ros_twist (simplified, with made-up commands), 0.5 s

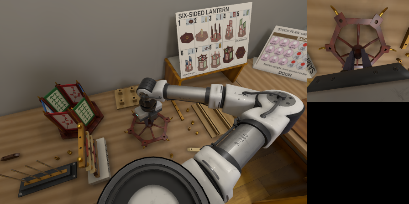R 595 21 82, 0 0 -100, 55 -83 0, 21. Base. Head 0 52. Camera 245 0 680, 61 0 -79, 0 -100 0

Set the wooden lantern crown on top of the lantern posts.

twist: {linear: {x: 0.005, y: 0.019, z: 0.264}, angular: {x: 0.00, y: 0.00, z: -0.01}}
gripper: {position: 0.000}
cmd_vel: {linear: {x: 0.000, y: 0.000}, angular: {z: 0.000}}
head: {pan: 0.00, tilt: 0.00}
